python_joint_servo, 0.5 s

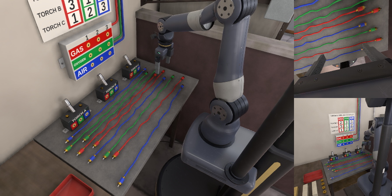R joints 24 22 91 0 66 -22, 434 -163 180, 1 0 -100, -3 -100 0, 108. Torso joints 462. Base. Camera 88 620 748, 35 -63 -69, -86 -51 3
arm.servo_j([0.412, 0.390, 1.591, 0.000, 1.155, -0.382])
arm.gripper.move(0.108)
torso.move(0.462)
base.move(0.000, 0.000, 0.000)

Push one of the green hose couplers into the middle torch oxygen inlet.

arm.servo_j([0.496, 0.409, 1.665, 0.002, 0.952, -0.021])
arm.gripper.move(0.071)
